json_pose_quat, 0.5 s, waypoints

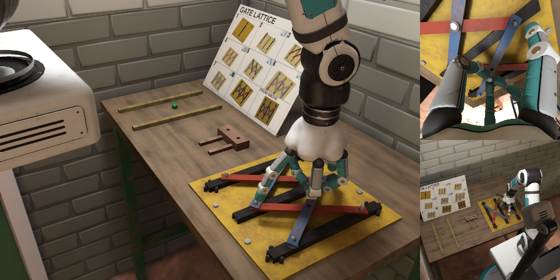R 511 -170 63, 1 1 -100, -8 -100 -1, 10, tips 0 -13 131, 90 -29 145, 7 10 132, -8 11 131, -89 -29 145. Base. Camera 40 -538 512, 48 71 -52, 83 -56 0
{"arm": {"position": [0.511, -0.170, 0.063], "rotation": [0.004, -0.999, 0.038, -0.005], "gripper": 0.010, "thumb": [0.000, -0.013, 0.131], "index": [0.090, -0.029, 0.145], "middle": [0.007, 0.010, 0.132], "ring": [-0.008, 0.011, 0.131], "little": [-0.089, -0.029, 0.145]}, "base": [0.000, 0.000, 0.000]}

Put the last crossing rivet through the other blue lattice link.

{"arm": {"position": [0.509, -0.181, 0.052], "rotation": [0.001, -0.999, 0.040, -0.002], "gripper": 0.000, "thumb": [0.000, -0.007, 0.127], "middle": [0.004, 0.006, 0.128], "ring": [-0.004, 0.006, 0.128]}}
